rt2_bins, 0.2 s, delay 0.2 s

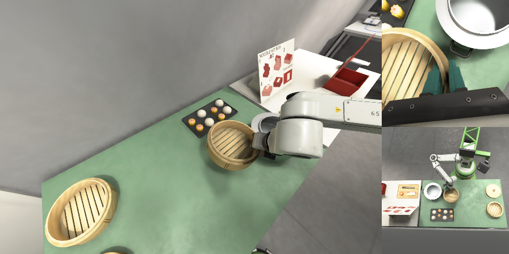R 629 -167 151, 35 -31 -88, -66 -75 0, 18. Base. Head -24 52. Camera 511 165 578, 56 -25 -79, -41 -91 0

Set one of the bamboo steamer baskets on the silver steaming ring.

0 126 92 135 128 129 127 227 128 128 128 128 128
